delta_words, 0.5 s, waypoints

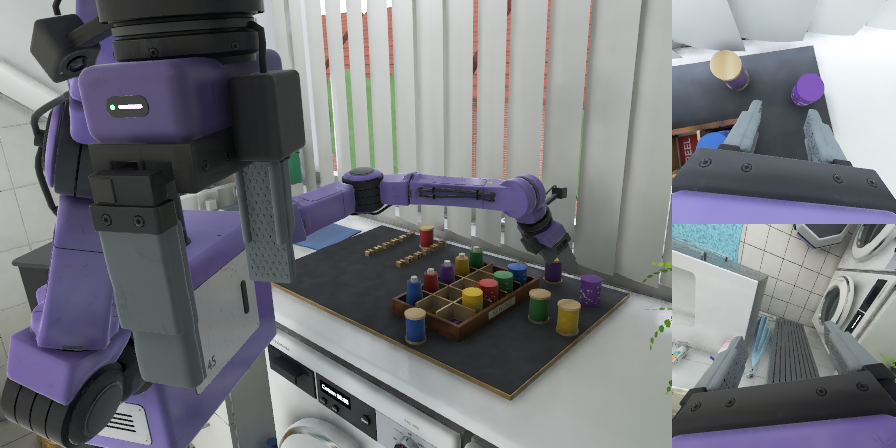R -66 128 255, 0 100 0, 32 0 95, 94. L 458 511 1103, 52 83 21, 36 1 -93, 53. Base. Camera 622, -2 33 94, 100 7 0

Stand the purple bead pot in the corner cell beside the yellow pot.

R right 0 L right 62 up 10 near 12 tipnear 2 cw 11 tipleft 4 B500500500
